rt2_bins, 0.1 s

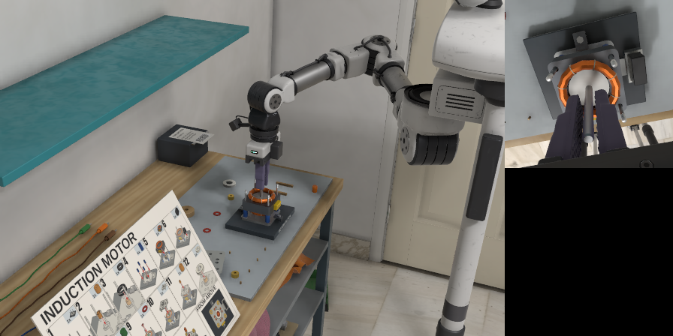R 620 10 941, 0 1 -100, -1 -100 -1, 14. Base. Camera 102 1380 1733, 33 -83 -46, -93 -38 2

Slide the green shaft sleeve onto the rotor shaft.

0 128 128 139 128 128 128 223 128 128 128
